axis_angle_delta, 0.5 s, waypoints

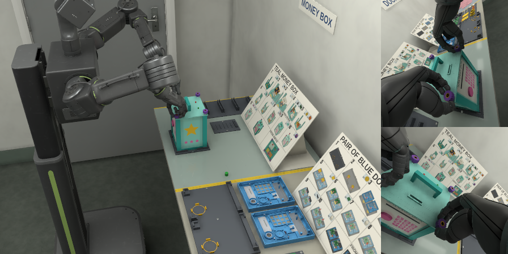R 413 -72 186, 0 -1 -100, 99 -13 0, 15, tips 12 24 104, 20 51 106, 5 52 105, -8 34 55, -18 33 50. L 412 68 189, 0 0 -100, -65 76 0, 22, tips 13 -22 104, 20 -56 105, 5 -57 105, -8 -33 55, -18 -33 50. Base. Camera 198 -1426 1092, 16 80 -58, 98 -21 -2

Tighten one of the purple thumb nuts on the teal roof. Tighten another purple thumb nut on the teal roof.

right position: 0.0 0.0 0.0; gripper: 0.0; thumb: 0.2 1.5 -0.4; index: -0.2 -0.8 -0.2; middle: 0.0 -0.7 -0.2; ring: 0.0 0.0 -0.4; little: 0.1 0.0 -0.4
left position: 0.1 0.0 -0.2; rotation: -0.01 0.00 -1.00 13.6; gripper: 1.4; thumb: -0.1 -0.6 0.0; index: 0.0 0.0 0.0; middle: 0.0 0.5 0.0; ring: 0.0 0.0 0.0; little: 0.0 0.0 0.1
base: 0.0 0.0 0.0
